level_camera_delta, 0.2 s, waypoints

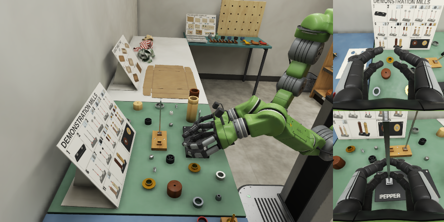R 154 570 771, -85 53 3, 3 0 100, 0, tips 18 -6 146, 18 7 146, -18 9 147, -18 -8 147. L 91 456 549, -90 44 5, 6 0 100, 23, tips 18 19 146, 18 -20 146, -18 -20 146, -18 19 146. Base. Camera 1480, 2 52 85, 100 -5 0

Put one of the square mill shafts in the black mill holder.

R500500500501500499509t500492501i500507500m500505499r500494499 L500500500500500500499i500500501m500500501r500501501 B500500500
